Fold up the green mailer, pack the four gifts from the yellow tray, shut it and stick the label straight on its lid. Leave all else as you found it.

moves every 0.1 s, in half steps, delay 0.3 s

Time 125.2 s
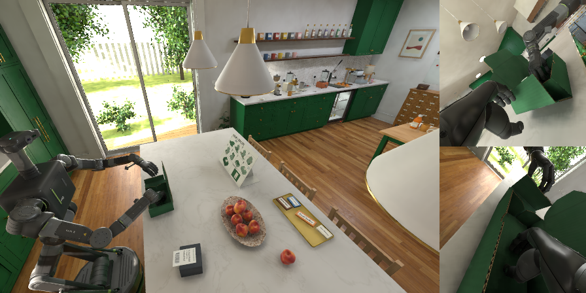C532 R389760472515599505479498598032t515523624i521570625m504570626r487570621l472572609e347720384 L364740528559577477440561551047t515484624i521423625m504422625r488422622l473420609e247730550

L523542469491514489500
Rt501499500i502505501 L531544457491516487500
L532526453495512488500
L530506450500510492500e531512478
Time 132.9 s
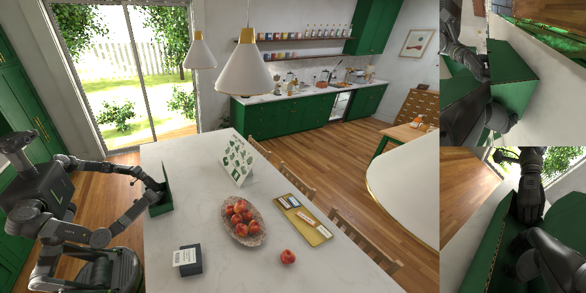C532 R389760472515599505479498598032t515523624i521570625m504570626r487570621l472572609e347720384 L379757507565569531457500590006t511465622i520442623m504445624r487444621l473441609e268730542

R510416488504494487500 L500506500501500496500l500502500
R519436476508490473500 L501500498501500498500t505486496i500503500m501507498l500502500
R524464465510486465500i500501500 L501500498l500502500
R527484464513486462500 Lm501508497
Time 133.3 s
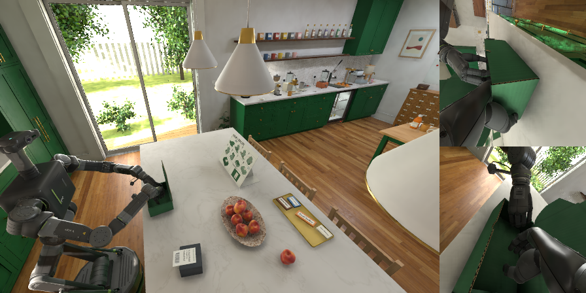C532 R389746471515599504479499598031t516523624i522568626m504570626r487570621l472572609e350714383 L379757508565570531457500590005t511464623i520443623m503444625r487444621l473443609e268730543

R525498463513486462500 Li500503499
R525504463513484462500
R524510465512484464500
R526522468512486466500
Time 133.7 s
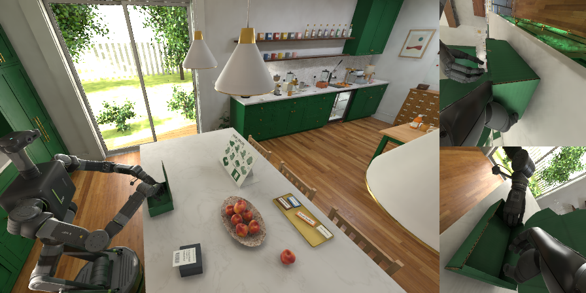C532 R394738466534593512471499596031t515524624i521569625m504570626r487570621l472572609e350712375 L379757508565570531457500590005t512464623i521444624m504444626r487443621l473444609e268730543

R519536476509490474500
R511552484505494483500
R504558495
R501558498
